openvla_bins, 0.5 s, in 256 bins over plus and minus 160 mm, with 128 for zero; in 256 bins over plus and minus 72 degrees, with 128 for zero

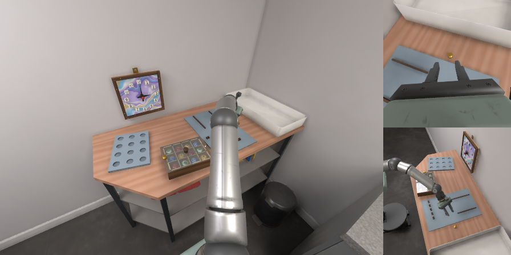R 306 -96 1044, 41 24 88, 80 37 -47, 39. Camera 703, 0 -78 -62

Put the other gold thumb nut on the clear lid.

164 147 182 135 115 112 91
